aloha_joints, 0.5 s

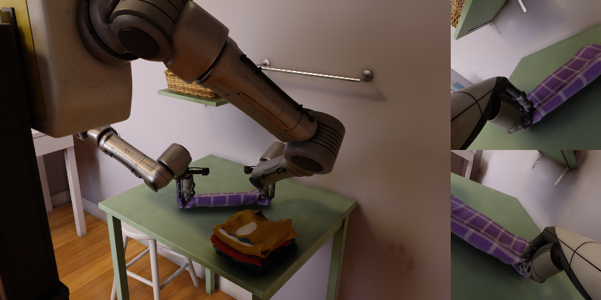R joints 42 35 -83 77 17 -21 51, 646 -95 52, 8 7 -99, 76 64 10, 0, tips 18 49 132, 25 63 135, 7 61 135, -11 52 130. L joints 30 23 -87 97 -3 -102 129, 471 97 52, 8 7 -99, -76 -64 -11, 0, tips 18 -47 133, 31 -56 135, 6 -56 135, -11 -58 130. Torso joints 905. Base. Camera -317 -718 662, 72 59 -36, 64 -77 0
[0.522, 0.403, -1.515, 1.686, -0.050, -1.786, 2.244, 0.00, 0.018, -0.047, 0.133, 0.031, -0.056, 0.135, 0.006, -0.056, 0.135, -0.011, -0.058, 0.130, 0.736, 0.610, -1.441, 1.345, 0.299, -0.362, 0.884, 0.00, 0.018, 0.049, 0.132, 0.025, 0.063, 0.135, 0.007, 0.061, 0.135, -0.011, 0.052, 0.130, 0.905, 0.000, 0.000, 0.000]

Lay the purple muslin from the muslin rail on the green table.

[0.495, 0.353, -1.526, 1.631, -0.053, -1.791, 2.279, 0.00, 0.021, -0.072, 0.121, 0.021, -0.040, 0.128, 0.006, -0.048, 0.131, -0.011, -0.057, 0.130, 0.707, 0.626, -1.456, 1.334, 0.293, -0.317, 0.859, 0.00, 0.020, 0.071, 0.121, 0.022, 0.045, 0.128, 0.006, 0.052, 0.131, -0.011, 0.052, 0.130, 0.905, 0.000, 0.000, 0.000]
